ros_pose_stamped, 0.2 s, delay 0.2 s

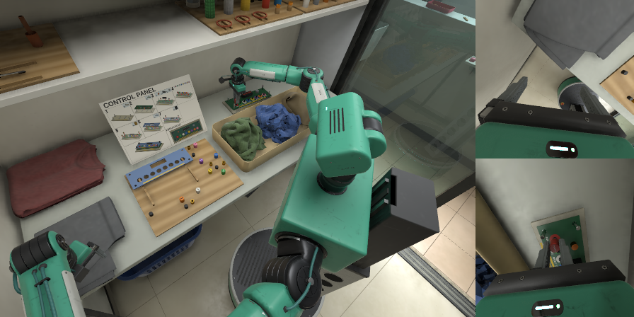R 585 -606 910, -1 0 -100, 79 -61 -1, 19. L 584 442 1021, 1 0 -100, 0 -100 0, 110. Base. Camera 180 417 1752, 20 -59 -78, -91 -40 6
right_pose: {position: {x: 0.5846, y: -0.6062, z: 0.9101}, orientation: {x: -0.899, y: -0.439, z: 0.003, w: 0.002}}
right_gripper: {position: 0.0190}
left_pose: {position: {x: 0.5838, y: 0.4423, z: 1.0214}, orientation: {x: 1.000, y: 0.000, z: 0.004, w: 0.000}}
left_gripper: {position: 0.1100}
base: {forward: 0.0000, left: 0.0000, turn_left: 0.000}

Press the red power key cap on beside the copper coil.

right_pose: {position: {x: 0.5841, y: -0.6060, z: 0.8953}, orientation: {x: -0.900, y: -0.437, z: 0.003, w: 0.002}}
right_gripper: {position: 0.0001}
left_pose: {position: {x: 0.5837, y: 0.4421, z: 1.0214}, orientation: {x: 1.000, y: 0.000, z: 0.004, w: 0.001}}
